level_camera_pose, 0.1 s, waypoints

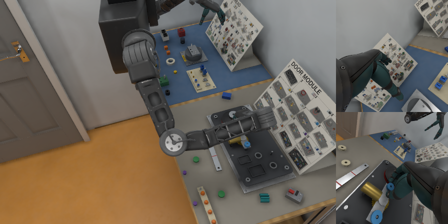R 244 1006 715, 0 100 0, -35 0 94, 29, tips 15 25 125, 23 68 125, 6 69 125, -10 40 66. L 172 843 1311, 0 100 0, -100 0 9, 96, tips 15 12 123, 21 -106 124, 4 -106 125, -13 -107 122. Base. Camera 1097, -6 77 64, 100 8 0
R561752429500600500465500594029t500500500i500500500m500500500r500500500 L543711578500600500400500509096t500500500i500500500m500500500r500500500 B500500500

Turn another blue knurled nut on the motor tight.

R561752429499600500426499567024t500506500i500496500m500495500r500500499 L543711578500600500400500508096 B499500500
